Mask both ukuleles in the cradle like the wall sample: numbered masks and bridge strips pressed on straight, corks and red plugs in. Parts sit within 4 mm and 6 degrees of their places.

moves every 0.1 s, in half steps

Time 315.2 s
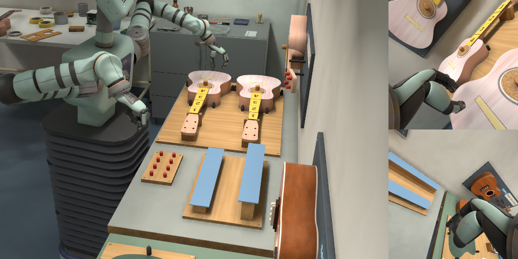C529 R467658539500600500584500446000t517537567i515539604m505537562e375632546 L537696767500600500402500519030t513482604i520439606m505439606e449631794

L507502391498528500500
L509502391498526500500
L509502391498526500500
L507502391498526500500
L501502392498526500500
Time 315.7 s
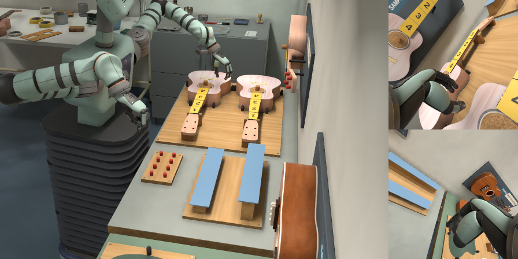C529 R467658539500600500584500446000t517537567i515539604m505537562e375632546 L540698734499600500411499545030t513482604i520439606m505439606e466632791

L493504392500528498500
L481504395500528498500
L468504398498526500500
L458504401498526500500e558504469
L452502402498526500500e561500459
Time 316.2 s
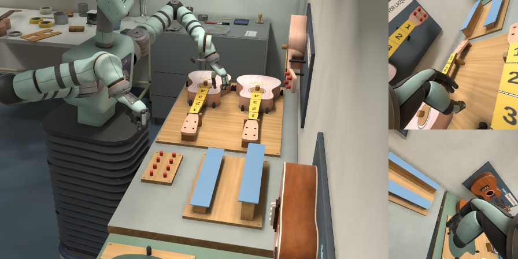C529 R467658539500600500584500446000t517537567i515539604m505537562e375632546 L535699708500600500423499564030t513482604i520439606m505439606e484634783

L452502402498526500500
L452504402500526500500
L452504402500526500500
L452504402498526500500
L452504402498526500500
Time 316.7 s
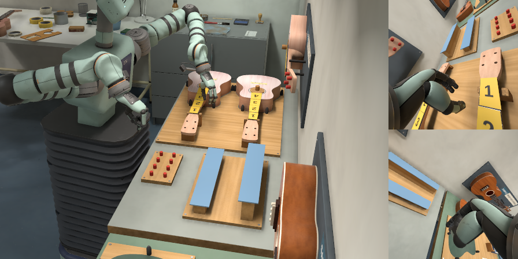C529 R467658539500600500584500446000t517537567i515539604m505537562e375632546 L522701680500600501441499581030t513482604i520439606m505439606e502635767

L452504404498526500500
L452504404498528500500e553506409
L452504404498528500500
L452504404498526500500
L452506404498526500500
